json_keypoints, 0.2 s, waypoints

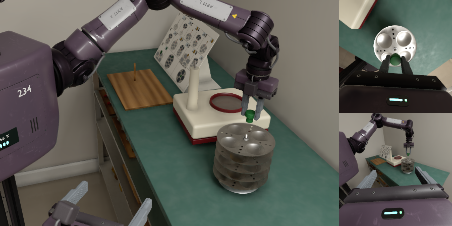R 472 -49 368, -26 96 -9, 96 27 2, 110. L 471 538 254, 0 0 -100, 100 0 0, 30. Base. Camera 814 -402 837, -47 71 -52, 82 58 4
{"right": {"points": [503.2, -164.1, 378.4, 409.1, -66.0, 366.2, 534.5, -31.6, 369.3]}, "left": {"points": [470.7, 538.5, 374.1, 495.6, 537.9, 254.1, 445.5, 538.1, 254.1]}, "base": [0.0, 0.0, 0.000]}

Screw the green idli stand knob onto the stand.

{"right": {"points": [503.3, -164.3, 378.2, 409.2, -66.2, 366.0, 534.5, -31.7, 369.3]}, "left": {"points": [470.3, 536.9, 356.1, 480.2, 536.4, 236.1, 460.2, 536.5, 236.1]}, "base": [0.1, 0.0, 0.000]}
